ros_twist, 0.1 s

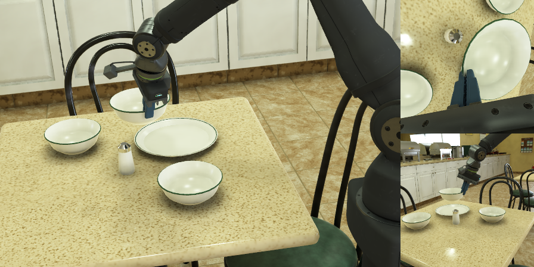R 459 -447 891, 9 -36 -93, 21 -90 37, 2. Camera 543 998 1565, -13 -88 -46, -98 17 -5

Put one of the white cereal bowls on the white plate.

twist: {linear: {x: -0.149, y: -0.140, z: -0.096}, angular: {x: -0.05, y: 0.00, z: -0.33}}
gripper: {position: 0.000}
